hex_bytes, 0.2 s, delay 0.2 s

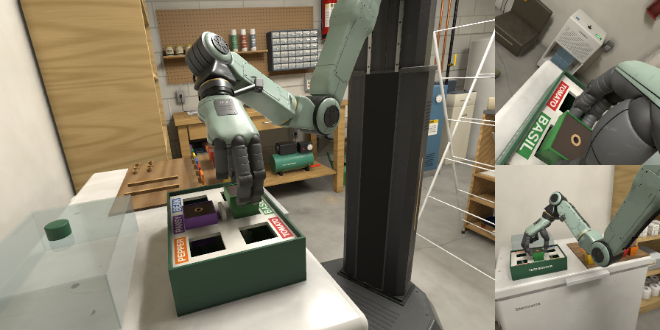R -25 186 453, -3 100 -2, 30 -1 -96, 51, tips 20 19 148, 31 90 150, 8 89 150, -14 50 69. Base. Camera 297, -2 30 95, 100 8 0

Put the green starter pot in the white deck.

8027FE879800800800AEF800800800800800800800800800800800800800800800
